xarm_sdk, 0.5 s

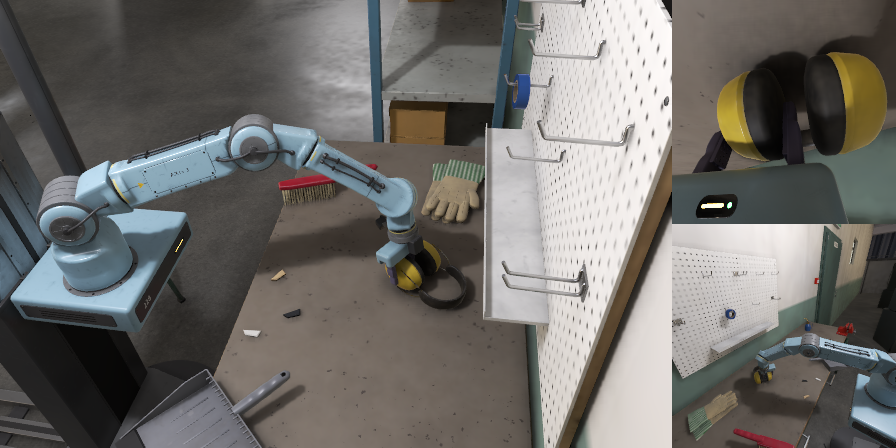R 742 175 43, 17 -12 -98, 56 83 -1, 50. Base. Camera 832 -756 1024, -20 72 -67, 98 20 -8
arm.set_servo_cartesian([741.9, 174.6, 43.3, -179.5, 12.0, 146.3])
arm.set_gripper_position(593)
base.move(0.0, 0.0, 0.0)

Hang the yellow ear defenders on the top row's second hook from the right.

arm.set_servo_cartesian([734.1, 162.0, 106.3, -180.6, 15.5, 146.8])
arm.set_gripper_position(481)
